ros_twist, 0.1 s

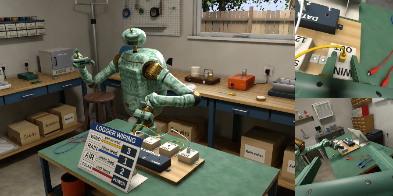R 405 -113 1243, 7 99 -9, 100 -7 -6, 110. L 366 492 959, 72 22 -66, 30 -95 0, 32. Base. Camera 1062 1762 1603, -50 -81 -30, -85 53 -3

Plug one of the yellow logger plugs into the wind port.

right_twist: {linear: {x: 0.000, y: 0.000, z: 0.000}, angular: {x: 0.00, y: 0.00, z: 0.00}}
right_gripper: {position: 0.110}
left_twist: {linear: {x: 0.000, y: 0.000, z: 0.000}, angular: {x: 0.00, y: 0.00, z: 0.00}}
left_gripper: {position: 0.032}
cmd_vel: {linear: {x: 0.000, y: 0.000}, angular: {z: 0.00}}
